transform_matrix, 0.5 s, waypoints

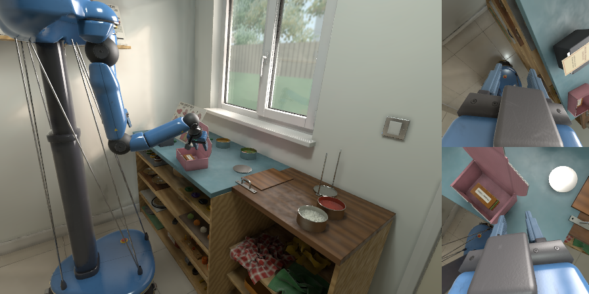R 511 -136 987, 42 47 -78, 77 -63 3, 42. L 173 539 952, 30 0 -95, 82 -52 26, 57. Base. Camera 92 -1262 1416, 40 85 -33, 91 -41 5
right matrix: 0.479 0.773 0.415 0.511 0.613 -0.634 0.472 -0.136 0.628 0.028 -0.778 0.987; gripper: 0.042
left matrix: 0.490 0.817 0.305 0.173 0.857 -0.516 0.003 0.539 0.160 0.260 -0.952 0.952; gripper: 0.057
base: 0.000 0.000 0.000

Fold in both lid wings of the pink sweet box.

right matrix: 0.290 0.932 0.219 0.570 0.735 -0.363 0.572 -0.123 0.613 -0.005 -0.790 1.007
left matrix: 0.766 0.501 0.404 0.256 0.584 -0.805 -0.108 0.472 0.270 0.319 -0.909 0.963; gripper: 0.049
